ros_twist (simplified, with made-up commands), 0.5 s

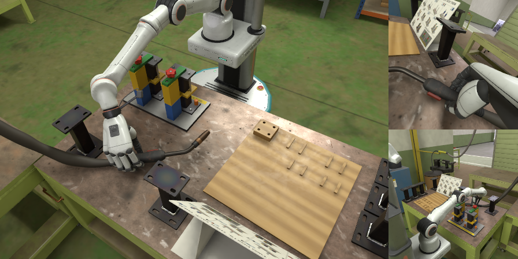R 848 136 38, -17 18 -97, 79 62 -2, 32, tips 22 39 177, 29 92 179, 6 93 177, -18 95 171, -40 92 155. Base. Camera 1265 733 981, -52 -40 -76, -56 82 -5

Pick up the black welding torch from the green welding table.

twist: {linear: {x: -0.065, y: 0.032, z: 0.010}, angular: {x: 0.24, y: 0.22, z: 0.03}}
gripper: {position: 0.016}
thumb: {thumb_x: -0.003, thumb_y: 0.000, thumb_z: 0.000}
index: {index_x: 0.000, index_y: 0.000, index_z: 0.000}
middle: {middle_x: 0.000, middle_y: 0.000, middle_z: 0.000}
ring: {ring_x: 0.000, ring_y: 0.000, ring_z: 0.000}
little: {little_x: 0.002, little_y: 0.001, little_z: 0.000}
cmd_vel: {linear: {x: 0.000, y: 0.000}, angular: {z: 0.000}}
